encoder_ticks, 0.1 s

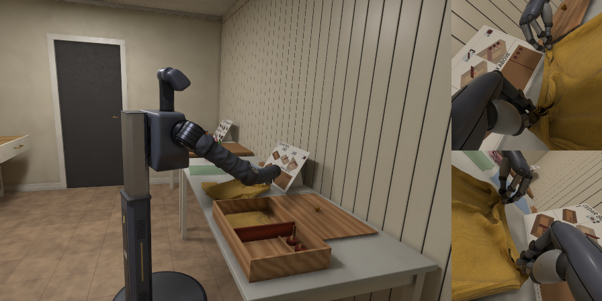R joints 51 20 -54 55 100 -36 -71, 702 -55 57, 36 29 -89, 36 83 42, 0, tips 12 43 124, 21 46 124, 1 51 127, -12 47 122, -28 49 109. L joints 56 30 -67 53 126 -35 -86, 703 136 52, 36 -29 -89, -37 83 -42, 0, tips 14 -38 125, 21 -50 126, 3 -47 125, -12 -47 122, -28 -49 109. Torso joints 721. Base. Camera -450 -1250 605, 55 81 -21, 83 -56 4
2631,2279,1433,2678,3183,1642,1238,0,12,43,124,21,46,124,1,51,127,-12,47,122,-28,49,109,2687,2390,1290,2654,3477,1647,1064,0,14,-38,125,21,-50,126,3,-47,125,-12,-47,122,-28,-49,109,721,0,0,2048

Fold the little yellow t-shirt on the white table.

2639,2252,1438,2641,3185,1642,1219,0,20,77,104,19,27,114,5,37,119,-12,46,122,-28,49,109,2687,2371,1302,2616,3482,1631,1040,0,21,-77,104,19,-27,114,5,-37,120,-12,-47,122,-28,-50,109,721,0,0,2048
